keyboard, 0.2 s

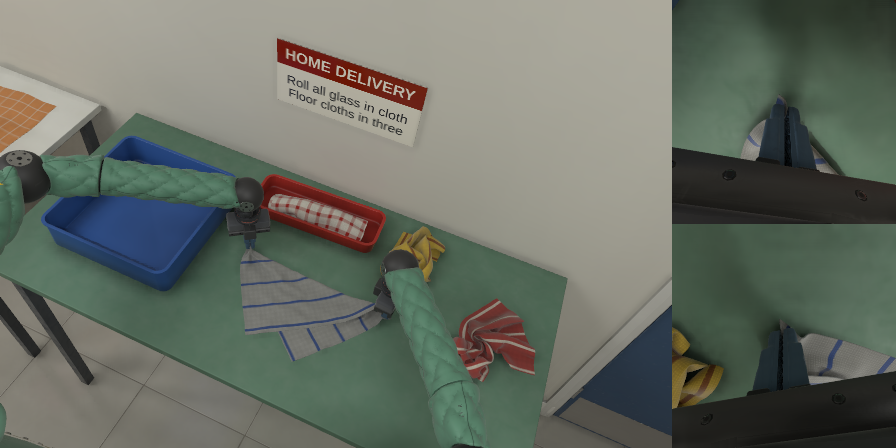R 234 1259 725, 0 100 0, -47 0 -88, 2. L -141 1259 927, 0 100 0, 98 0 21, 2. Camera 2140, 6 78 63, 100 -8 0

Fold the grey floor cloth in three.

R> f1 z38
